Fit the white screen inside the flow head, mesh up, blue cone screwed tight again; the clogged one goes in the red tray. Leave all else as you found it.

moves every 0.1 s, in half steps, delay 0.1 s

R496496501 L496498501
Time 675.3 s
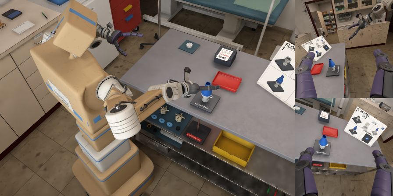C549 R551716449565550557576466444126t500426646i500574647e472663366 L471703513585507447447512416126t500575646i500426647e402740579

B499500496
B496498486
B492497473
B489496460
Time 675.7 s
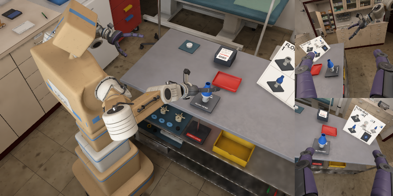C549 R549716445566550555574466442126t500426646i500574647e470663365 L472703510583507445444512418126t500575646i500426647e403739578

B486494448
B483493439
R498498499 B481493432
B479492428
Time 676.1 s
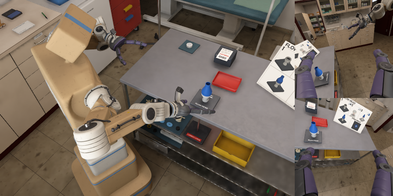C549 R539716414575550544563466431126t500426646i500574647e449663350 L474703492573507432431512428126t500575646i500426647e416739572

B479492426
B479493426
B481493432
B482493437
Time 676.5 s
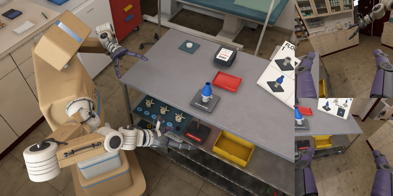C549 R518716378583550526547466418126t500426646i500574647e417663336 L471703468556507417417512445126t500575646i500426647e433739559

B485494446
B488495456
B492497470
B495498485
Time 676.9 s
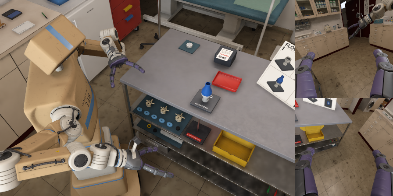C549 R500716356586550514534466412126t500426646i500574647e391663329 L467703452543507410410512458126t500575646i500426647e443740547

hold
hold
hold
B500501497
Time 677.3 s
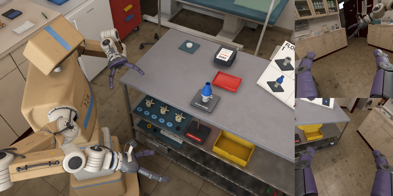C549 R498716354586550512532466412126t500426646i500574647e386663329 L467703451541507409409512460126t500575646i500426647e445740545

B501503489
B503507479
B504511468
B506514457
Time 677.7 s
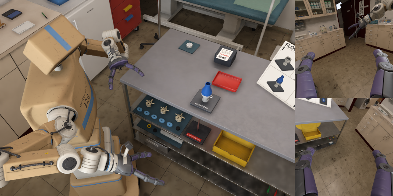C549 R493716351586550508528466410126t500426646i500574647e382663331 L466703449537507407407512464126t500575646i500426647e448740544

B507517447
B508520439
B509523432
B510524427
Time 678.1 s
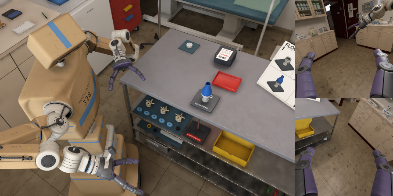C549 R476716344586550494513466407126t500426646i500574647e365663341 L467703445521507402403512480126t500575646i500426647e463740542

B510524423
B511525421
B511525422
B510525424
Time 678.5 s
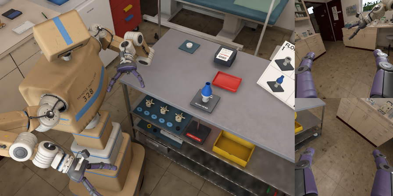C549 R452716338583550474491466406126t500426646i500574647e343663360 L466703438498507400401512503126t500575646i500426647e484740534

B509523430
B509521434
B508519442
B506517450
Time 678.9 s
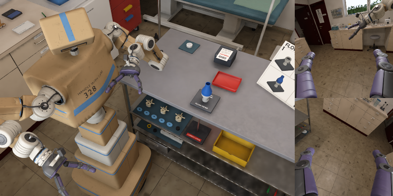C549 R429716338575550457472466410126t500426646i500574647e327664383 L464703433477507403404512524126t500575646i500426647e503740522

B505513460
B504510470
B502506482
hold
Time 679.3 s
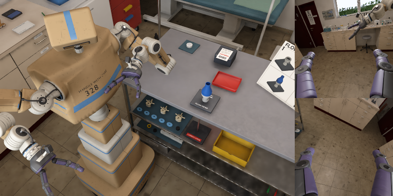C549 R418716340570550449462466414126t500426646i500574647e320664398 L463703431466507406407512534126t500575646i500426647e512739513

hold
hold
hold
hold
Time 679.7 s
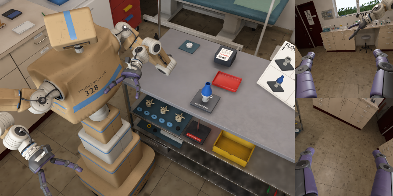C549 R417716340570550449461466414126t500426646i500574647e320663400 L462703431466507406407512535126t500575646i500426647e513739513

hold
hold
hold
R499492502e496506493 L499492504
R499478504e488510484 L499478504e497484497
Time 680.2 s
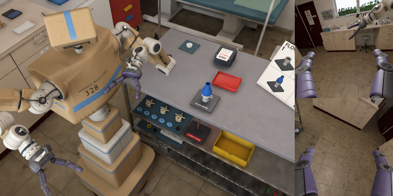C549 R417716340570550449461466414126t500426646i500574647e320663400 L463703431466507406407512535126t500575646i500426647e513740513

R499460504e485504479 L499462504e486474485
R499448502e486494479 L499450502e473470467
R499448502e493486481 L499446502e470466462
R501454504e496482483 L499454504e482464478
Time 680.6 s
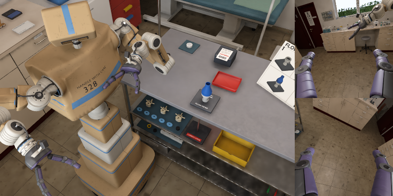C549 R417707340570550449461466414126t500426646i500574647e316664397 L462694431466507406407512535126t500575646i500426647e510734509

R501458504e498482482 L501460506e492462494
R501462504e498484482 L501464506e494468499
R499476504e497494480 L499478504e491482504
Re499504486
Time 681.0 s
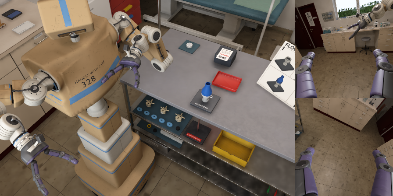C549 R417699340570550449461466414126t500426646i500574647e315660393 L463686431466507406407512535126t500575646i500426647e507727507

hold
hold
hold
hold
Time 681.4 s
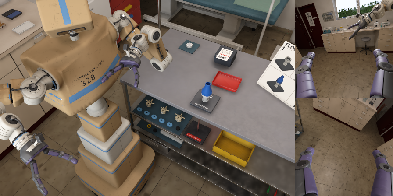C549 R417699340570550449461466414126t500426646i500574647e315661392 L463686431466507406407512535126t500575646i500426647e506726507

L511492501499496506500t500488500i500512500e507500511
L525486500498490515500e513504526
L549480498492480527500t500489500i500511500e513514544
L574476498489470538500t500493499i500510499e511522555
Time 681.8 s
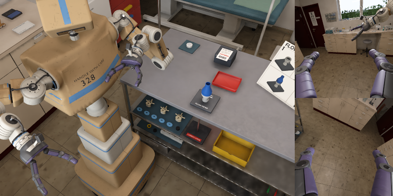C549 R417699340570550449461466414126t500426646i500574647e315661392 L467684430471504404405505529110t500563646i500437647e508726510

L597476501489464546500t500494500i500511500e494534545
L610478504488460550500t500495500i500511500e476542527
L613488509488458552500t500494500i500505500e467544516
L614496513488458552500t500493500i500505500
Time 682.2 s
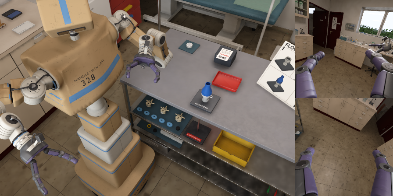C549 R417699340570550449461466414126t500426646i500574647e315661392 L489680430499491400404472504090t500556646i500449647e508732519

L616504521490458550500t500492500i500504500
L616512527490458552500t500501500i500505500
L613518532492458551500t500494500i500517499
L612524536492458549500t500498500i500501500
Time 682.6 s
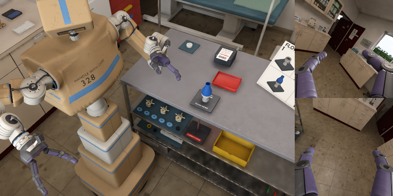C549 R417699340570550449461466414126t500426646i500574647e315661392 L515682434532490406424438481079t500550646i500454647e502739522

L607532542493458547500t500499500i500498500
L599540544493460547500t500500499i500493500
L597546550494460549500t500499500e505500513
L591550554495460548500i500498500e525486519
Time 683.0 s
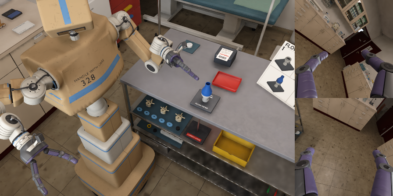C549 R417699340570550449461466414126t500426646i500574647e315661392 L538691442559502419459415467075t500547646i500456647e498743522

L591554560494458549500
L580558559495458548500
R499498502 L571566561496458550500
L563570563496460550500
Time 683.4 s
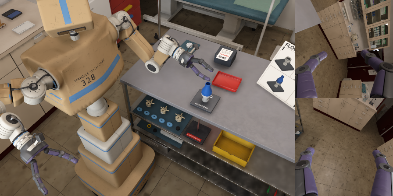C549 R417699340570550449461466414126t500426646i500574647e315661392 L558704454576525440503406465075t500546646i500454647e498742521

L560574568496458550500
L555578571496458552500
L545580573496456552500
L537586573497456554500
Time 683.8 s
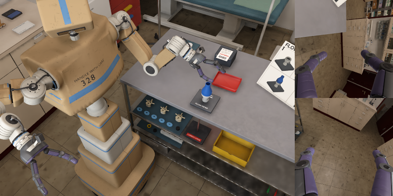C549 R417699340570550449461466414126t500426646i500574647e315661392 L571722469576553462547415476075t500546646i500454647e495742516

L526586574497454556500
L516588572498454558500
L508590574498452560500
L499588570498452560500
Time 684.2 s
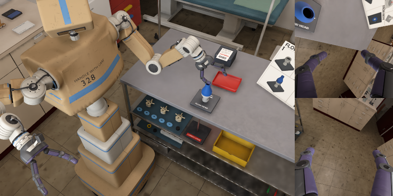C549 R417699340570550449461466414126t500426646i500574647e315661392 L576743485556581483582443501075t500546646i500454647e499740516

L492580566498452558500
L485566555498458552500
L487544538499472537500
L491524523499484523500
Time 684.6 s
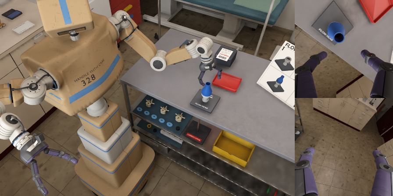C549 R417699340570550449461466414126t500426646i500574647e315661392 L573760498522597494593481531075t500546646i500454647e504736518

L493510512501492512500
hold
hold
hold
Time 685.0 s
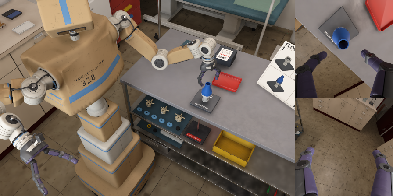C549 R417699340570550449461466414126t500426646i500574647e315661392 L572762500514599495592488536075t500546646i500454647e506734518

hold
L499514506502516501500
L500532508505536505500
L500548510509554510500
L499558513511564512500
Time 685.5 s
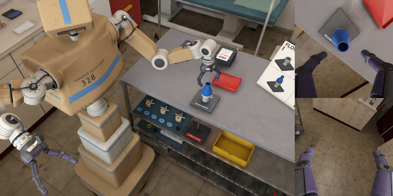C549 R417699340570550449461466414126t500426646i500574647e315661392 L572766501512599496597489523075t500546646i500454647e506734519

L500562510509566510500
L500560508504560509500
L499546504501544506500
L499532502500530502500
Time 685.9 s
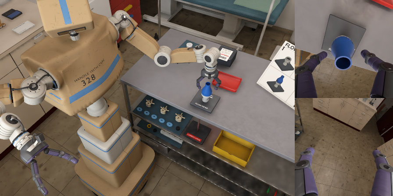C549 R417699340570550449461466414126t500426646i500574647e315661392 L572780502502600499597498476075t500546646i500454647e509732523

L499522502500522500500
L499520502500518502500e513488511
L499510502e512488507
L499500502500502500500e505494503
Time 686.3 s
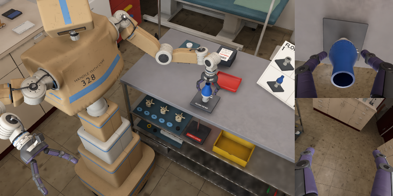C549 R417699340570550449461466414126t500426646i500574647e315661392 L572786502500600500591500458075t500546646i500454647e511730525

hold
hold
L499498502
hold
Lt500496500i500505500
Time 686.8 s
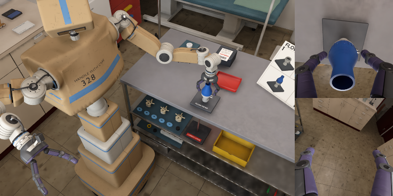C549 R417699340570550449461466414126t500426646i500574647e315661392 L572787503500600500590500457075t500546646i500454647e512730525

L497496503
L496496501t500496500i500505500
Lt500496500i500505500
Lt500496500i500505500
Lt500495500i500505500
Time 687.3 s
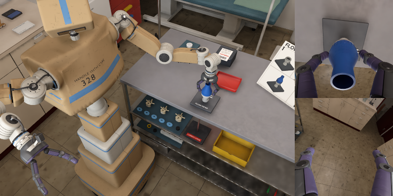C549 R417699340570550449461466414126t500426646i500574647e315661392 L572787502500600500590500457065t500542646i500460647e512730525

Lt500495500i500505500
Lt500495500i500501500
Lt500495500i500499500
L499498502t500495499i500508499
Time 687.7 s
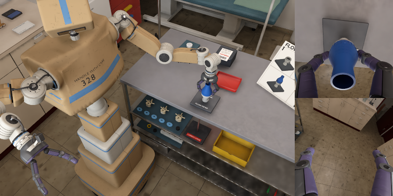C549 R417699340570550449461466414126t500426646i500574647e315661392 L572787502500600500590500457057t500536646i500463647e512730525

L499498502500488500500t500487497i500522495e505494503
L497498503500466500500t500479494i500534490
L497496503500438500500t500477493i500536488
L499496502500408500500t500475493i500536488
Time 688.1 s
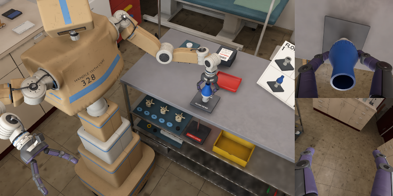C549 R417699340570550449461466414126t500426646i500574647e315661392 L572787502500600500596500473053t500534646i500465646e512730525

L499496502500394500500
L499496502500390498500
L496496501500388500500
L496496501500390500500
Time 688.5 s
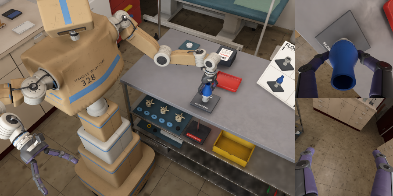C549 R417699340570550449461466414126t500426646i500574647e315661392 L572787503500600500587500550052t500534646i500465646e509733524

L498496500500390500500
L496496501500390500500
L496496501500390500500
L498496500500390500500
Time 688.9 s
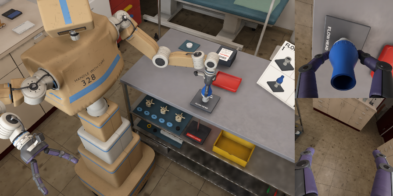C549 R417699340570550449461466414126t500426646i500574647e315661392 L572787503500600500521500598052t500534646i500465646e507735524

L498496499500390500500
L498496499500390500500
L498496499500390500500
L498496499500390500500
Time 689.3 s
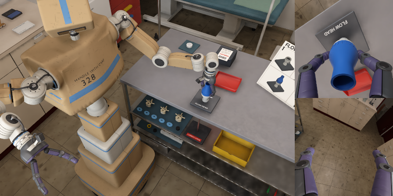C549 R417699340570550449461466414126t500426646i500574647e315661392 L572786503500600500441500581052t500534646i500465646e507734523

L498496499500392500500e512478483
L500496498500390500500
L500496498500388500500
L500496498500392500500
